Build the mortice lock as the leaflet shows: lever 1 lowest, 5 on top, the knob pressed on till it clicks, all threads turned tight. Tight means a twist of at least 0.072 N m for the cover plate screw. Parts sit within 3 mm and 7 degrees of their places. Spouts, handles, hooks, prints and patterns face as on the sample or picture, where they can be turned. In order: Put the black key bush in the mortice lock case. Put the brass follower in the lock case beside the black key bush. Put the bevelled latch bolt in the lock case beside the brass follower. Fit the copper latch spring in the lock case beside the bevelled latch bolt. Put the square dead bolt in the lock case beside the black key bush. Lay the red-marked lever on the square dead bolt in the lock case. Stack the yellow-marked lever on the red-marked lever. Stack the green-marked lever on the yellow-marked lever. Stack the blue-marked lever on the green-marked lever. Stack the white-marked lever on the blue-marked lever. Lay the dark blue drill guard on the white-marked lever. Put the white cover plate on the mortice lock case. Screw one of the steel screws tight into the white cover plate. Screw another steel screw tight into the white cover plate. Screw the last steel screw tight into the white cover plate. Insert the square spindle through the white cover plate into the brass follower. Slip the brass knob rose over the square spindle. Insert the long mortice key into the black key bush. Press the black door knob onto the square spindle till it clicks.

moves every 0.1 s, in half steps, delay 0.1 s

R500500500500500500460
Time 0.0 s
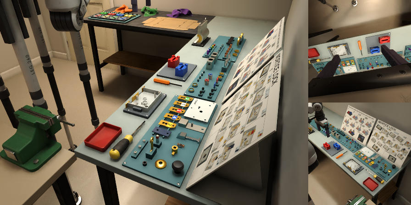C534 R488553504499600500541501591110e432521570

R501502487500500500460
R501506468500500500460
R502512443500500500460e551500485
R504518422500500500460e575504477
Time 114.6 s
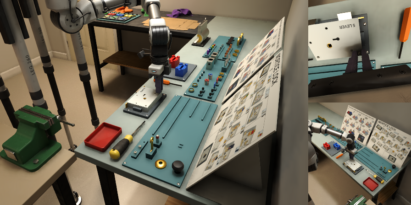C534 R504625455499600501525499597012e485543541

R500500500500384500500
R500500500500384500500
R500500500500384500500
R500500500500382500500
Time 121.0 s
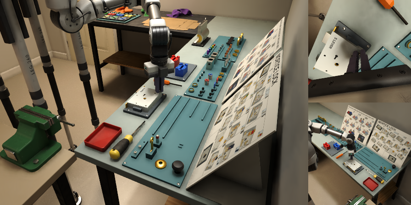C534 R504625455499600501591501542008e486543541

R500496500500500500505
hold
hold
hold
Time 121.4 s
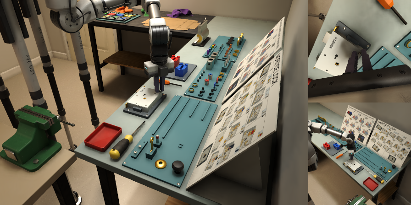C534 R504624455499600501591500542013e486543541

hold
R500500500500474500500e499506502
R500500500500428500500
R500502500500396500500
R499500502500384500500
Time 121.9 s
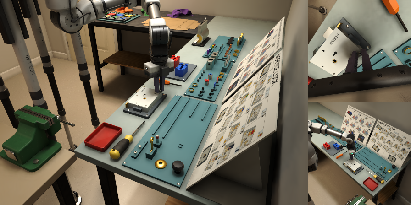C534 R504624455499600501578500562013e485544541

R500500500500382500500
R500500500500384500500
R500500500500384500500e500500500
R500500500500384500500
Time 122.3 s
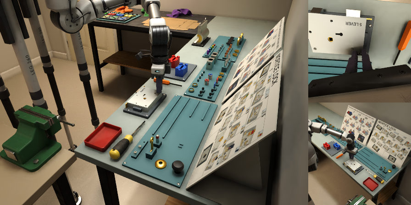C534 R504624455499600501503499600013e485542541

R500500500500384500500
R500500500500384500500
R500500500500382500500
R500500500500382500500
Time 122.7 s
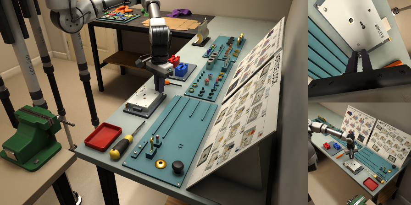C534 R504624455499600501426499567013e485541541

R500500500500384500500
R500500500500384500500e500498500
R500500500500384500500
R500500500500384500500
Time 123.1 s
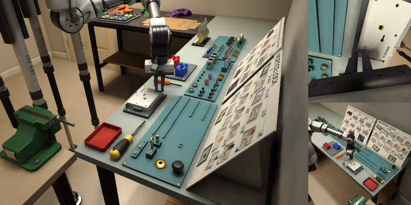C534 R504624455499600501401499487013e485540540

R500500500500384500500
R500500500500384500500
R500500500500384500500
R500500500500384500500e499492497
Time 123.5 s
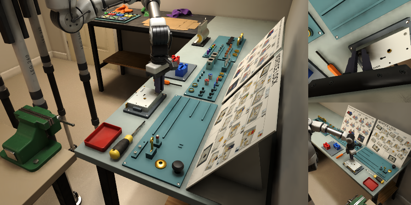C534 R504624455499600500446500416013e485538540

R500500500502384501500
R498500499502382501500
R500500500501382498500e500496500
R500500500501384498500
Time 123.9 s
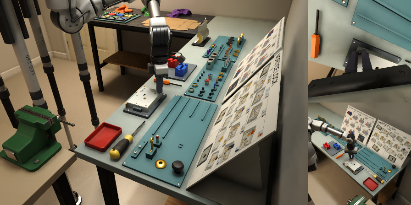C534 R504624455499600501529501404013e485536539

R500500500500410500500
R500500500500456500500
R500500500500488500500
hold
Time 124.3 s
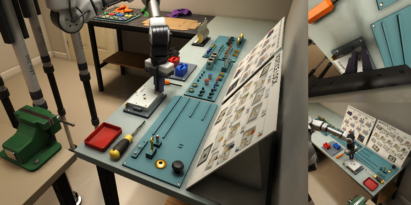C534 R504624455499600501580501439013e485535539

hold
hold
hold
R500502500
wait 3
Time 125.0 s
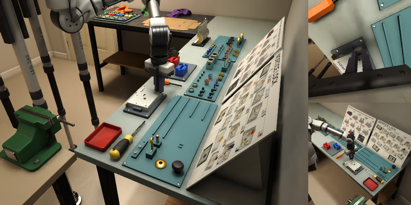C534 R504625455499600501580501440013e485535539

R500500500500500500487
hold
hold
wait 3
R500500500500526500500
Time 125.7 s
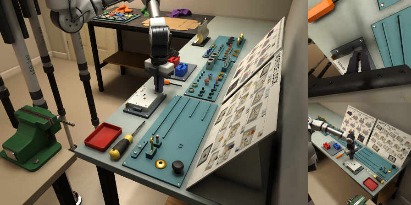C534 R504625455499600501580501440008e485535539

R500500500500572500500
R500500500500604500500
R500500500500614500500
R500500500500616500500
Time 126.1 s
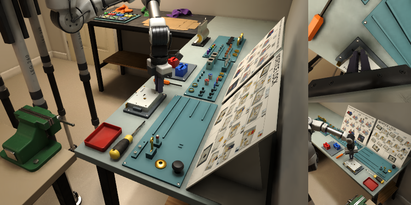C534 R504625455499600501545501411008e485536539

R500500500500618500500
R500500500499618502500
R500500500499616502500
R500500500500616500500
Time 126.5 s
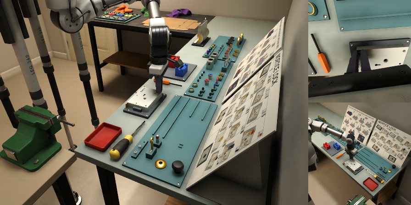C534 R504625455499600501461501408008e485538539

R500498500500616500500
R500498500500616500500
R500498500500616500500
R500498500499616502500
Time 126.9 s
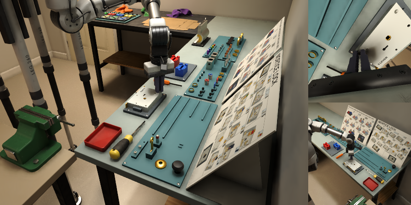C534 R504625455499600501405500470008e485539540

R500498500499616502500
R500498500500618500500
R500498500500618500500
R500498500500616500500
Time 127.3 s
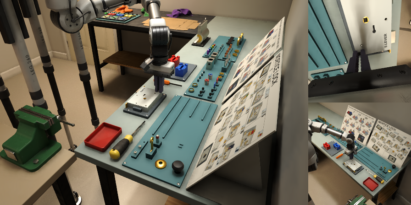C534 R504625455499600501415499553008e485541540

R500498500500616500500
R500498500500616500500
R500498500499616502500
R500498500499616502500
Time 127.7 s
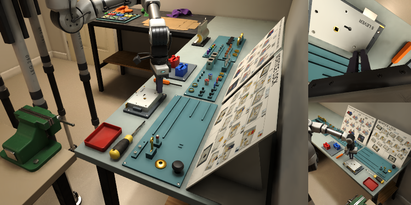C534 R504625455499600501486499599008e486542541

R500498500500616500500
R500498500500618500500e500512504
R500498500500618500500
R500498500500590500500
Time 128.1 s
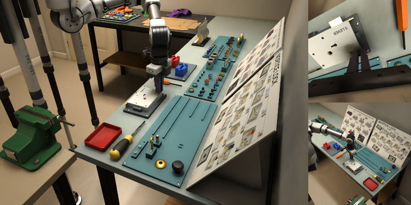C534 R504625455499600501566500575008e486543541

R500498500500544500500
hold
hold
hold
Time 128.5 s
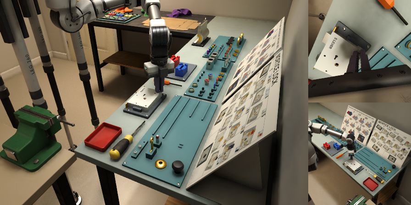C534 R504625455499600501591501542008e486544541

hold
hold
R500496500
hold
hold
R500496500500500500510
R500496500500500500505
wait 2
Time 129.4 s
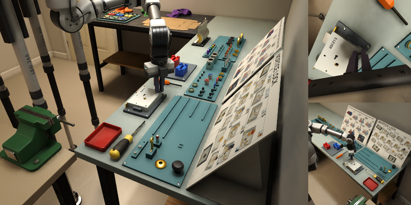C534 R504625455499600501591500542017e486544541

R500500500500474500500
R500502500500428500500
R500502500500396500500
R500500500500386500500
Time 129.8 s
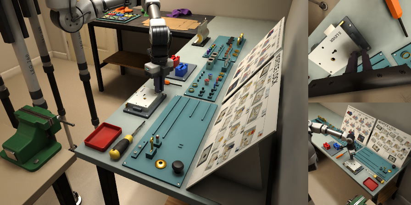C534 R504625455499600501571500570013e486543541

R500500500500384500500
R500500500500384500500
R500500500500384500500
R499500502500384500500
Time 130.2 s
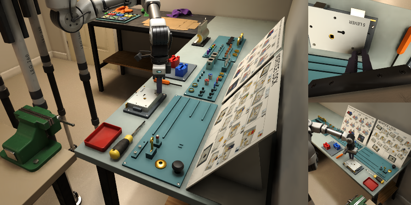C534 R504625455499600501493499600013e486542541

R499500502500384500500
R500500500500382500500e498498499
R499500497500382500500
R500500500500384500500
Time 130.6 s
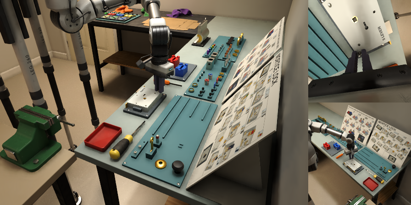C534 R504625455499600501419499559013e485541541

R500500500500384500500
R500500500500384500500e501496498
R500500500500384500500
R500500500500384500500
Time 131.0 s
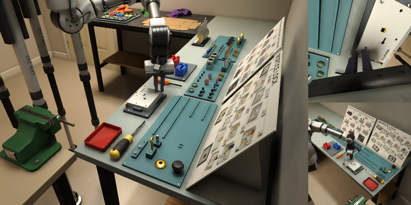C534 R504624455499600500403499477013e485540540

R500500500500384500500
R500500500500384500500e500498500
R500500500500384500500
R500500500500384500500
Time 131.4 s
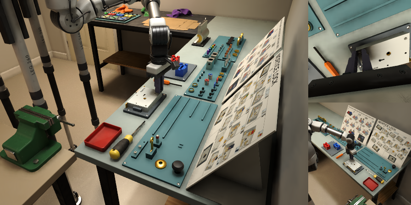C534 R504625455499600500455500411013e485538540

R500500500500382500500
R500500500500382500500
R500500500502384501500
R500500500502384501500
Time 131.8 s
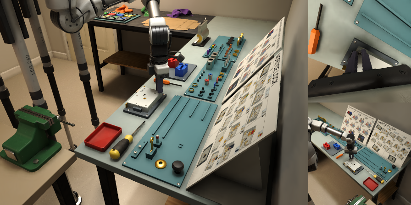C534 R504625455499600500539501408013e485536539

R500500500500410500500
R500500500500456500500
hold
hold
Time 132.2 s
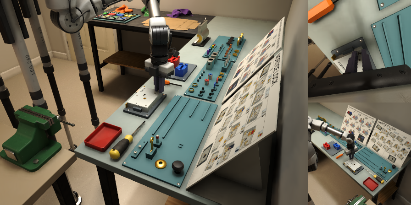C534 R504625455499600501580501440013e485534538

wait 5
R500502500500500500487
hold
hold
hold
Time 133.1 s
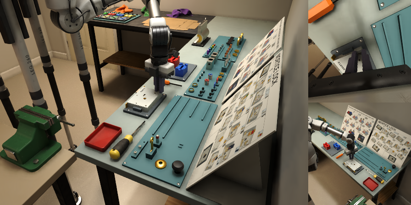C534 R504625455499600501579502439013e485534538

hold
hold
R500500500498526499500
R500500500498572499500
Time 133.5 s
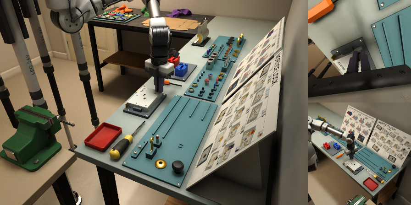C534 R504625455499600501579502439008e485534538

R500500500500604500500
R500500500500614500500
R500498500500616500500
R500498500500616500500
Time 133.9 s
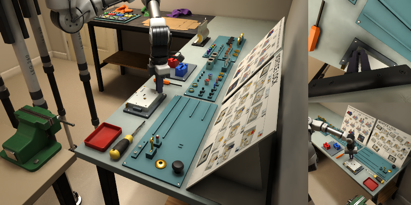C534 R504625455499600501525501403008e485536539

R500498500500616500500
R500498500500616500500
R500498500500616500500
R500498500500618500500
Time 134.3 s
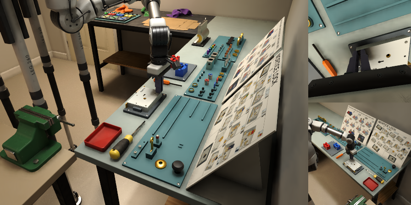C534 R504625455499600501442500418008e485538539

R500498500500618500500e500516506
R500498500500616500500
R500498500500616500500
R500498500500616500500
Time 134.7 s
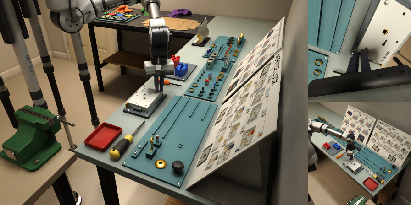C534 R504625455499600501400499491008e485540540

R500498500500616500500
R500498500500616500500
R500498500500618500500
R500498500500618500500
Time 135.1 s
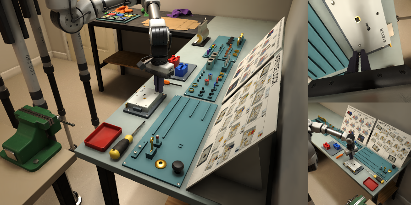C534 R504625455499600501429499570008e485541541

R500498500500616500500
R500498500500616500500
R500498500500616500500
R500498500500618500500
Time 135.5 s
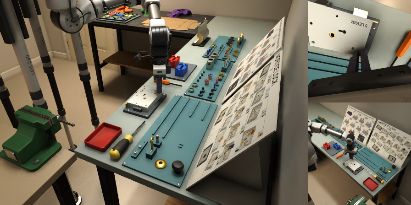C534 R504625455499600501508499600008e485542541

R500498500500618500500
R500498500500618500500
R500498500500592500500
R500498500500544500500
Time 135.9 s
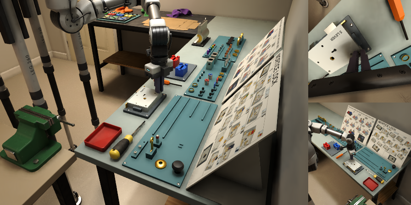C534 R504625455499600501581500559008e485543541

R500498500500512500500
hold
R500500500
R500500500500500500510
R500500500500500500506
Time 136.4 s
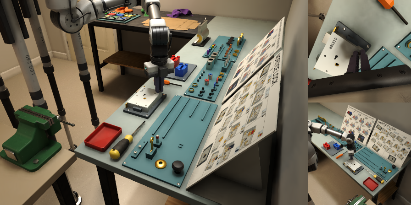C534 R504625455499600501591501541007e485543541

hold
hold
R499494497
R498484493
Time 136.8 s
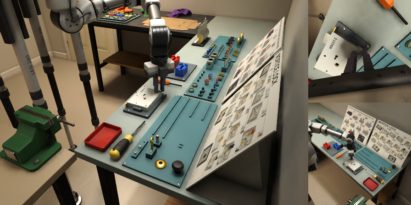C534 R504625455499600501591501541013e485543541

R495478479500496500500
R492482460500488500500
R490490443500474500500
R486494429500456500500
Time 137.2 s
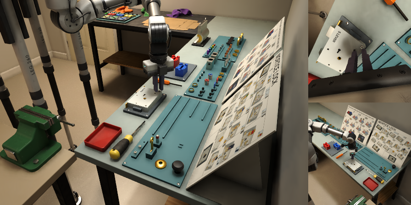C534 R503621451499600501589501545013e487541538

R486498424500438500500
R485500426500426500500e533506429
R486502430500420500500
R487502433500416500500
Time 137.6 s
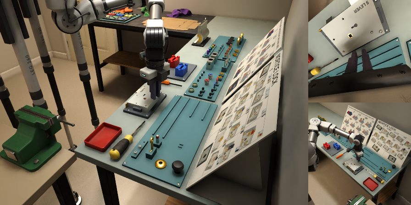C534 R500621435499600501563500578013e495541523

R488502436500412500500
R489502440498412499500
R490502441498412499500
R489500440500410500500
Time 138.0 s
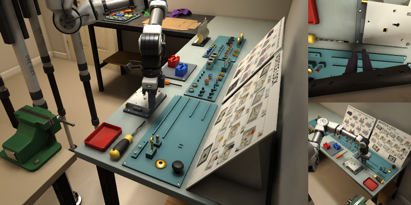C534 R497621421499600501504499600013e499541510

R489500440500410500500
R489502440500412500500
R487502437498412499500
R486500435498414499500
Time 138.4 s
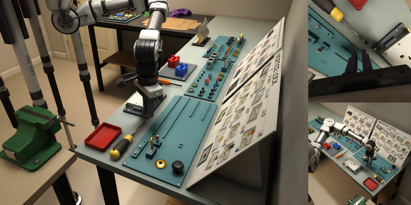C534 R495622409499600501441498581013e501540496

R488502431500418500500
R487502427500422500500
R486504424500434500500
R485508426500452500500
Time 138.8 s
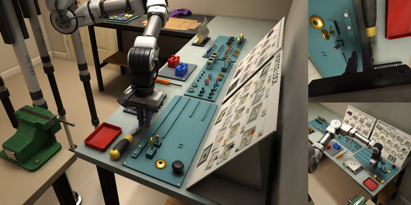C534 R492622394499600501405499532013e501540481

R487514439500470500500
R492518459498486499500
R496516477
R499508491
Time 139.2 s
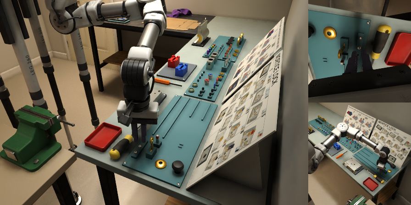C534 R489625381499600502400499507013e499543468

hold
hold
hold
R500506500
R499514502
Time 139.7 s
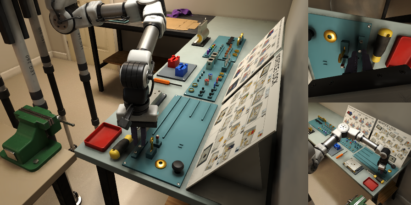C534 R489626380500600501400500508013e499543467

R499518502
R500514500
R500508500
hold
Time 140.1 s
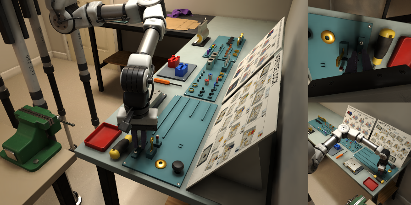C534 R489629380500600501400500508013e499545467

hold
hold
R500500500502500501487
hold
hold
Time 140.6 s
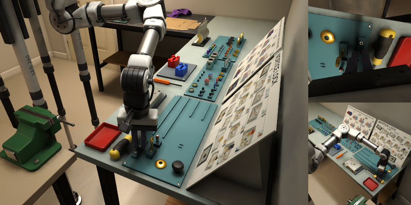C534 R489629380499600502400499508013e499545466

hold
hold
hold
R500494500
R500482500
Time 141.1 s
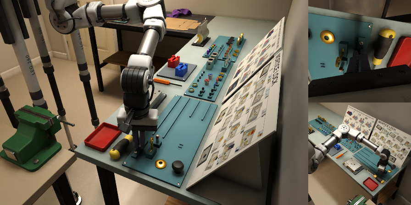C534 R489629380499600502400499508007e499545466

R499472508500498500500
R496468522501494498500
R494470543501484498500
R492476561500466500500
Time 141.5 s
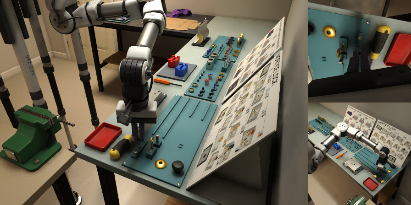C534 R488623383500600502400500504007e499542469

R493484570499446502500e506478569
R492492572499428502500e503480570
R492496567500418500500
R491496563502412501500
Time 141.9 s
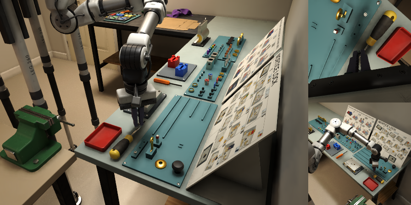C534 R487620398500600501408500461007e500536483

R492496561502410501500
R493498557502408501500
R494498555500408500500e495496554
R494498555500406500500e497508559
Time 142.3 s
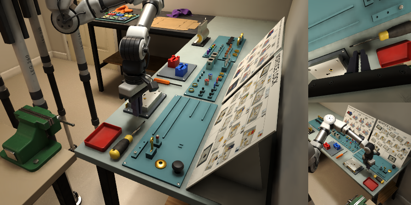C534 R485619411500600501452501412007e499530494

R494498555500406500500e492496555
R494496555500408500500e485482550
R493496557502408501500e489506558
R492496559502410501500e488512560
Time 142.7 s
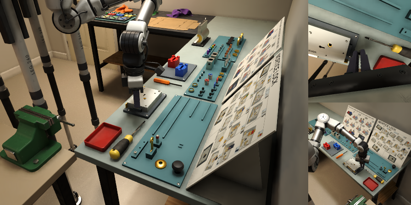C534 R484618423500600501520501402007e497529506

R493498564500412500500e479494561
R493498568500416500500e470478561
R491500569500428500500e470494568
R491504569502446501500e474522574
